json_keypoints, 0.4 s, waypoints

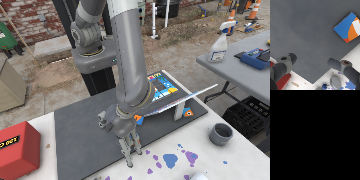R 520 -76 85, -22 -35 -91, 88 34 -34, 68, tips 0 -54 176, 30 123 159, 0 37 165, -30 124 157. Base. Camera 827 -81 590, -67 28 -69, 45 89 -8
{"arm": {"points": [546.8, -33.9, 194.0, 481.7, -91.1, 100.0, 558.9, -61.4, 69.7], "thumb": [0.0, -54.4, 175.8], "index": [30.3, 122.8, 158.8], "middle": [0.0, 36.9, 165.0], "ring": [-30.3, 124.3, 156.8]}, "base": [0.0, 0.0, 0.000]}

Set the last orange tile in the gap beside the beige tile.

{"arm": {"points": [516.8, -37.2, 197.5, 478.6, -100.2, 97.0, 521.0, -52.5, 73.8], "thumb": [0.0, -36.4, 162.6], "index": [30.3, 125.2, 157.0], "middle": [0.0, 32.4, 160.7], "ring": [-30.3, 124.2, 156.9]}}
